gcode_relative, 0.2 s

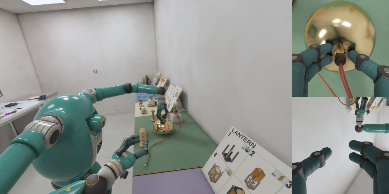R 421 -264 298, 57 82 0, -82 57 1, 28, tips 0 -23 146, 12 22 147, -12 22 147. L 592 241 134, 1 0 -100, 83 55 1, 26, tips 0 22 145, 12 -21 147, -12 -21 147. Base. Camera 453 -738 643, 1 95 -30, 99 -5 -10

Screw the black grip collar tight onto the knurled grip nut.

T1 G91 G1 X0.0 Y0.0 Z0.0 A0.0 B0.0 C0.0 S28.2
T2 G91 G1 X-0.1 Y0.2 Z8.9 A0.0 B0.0 C6.2 S25.5
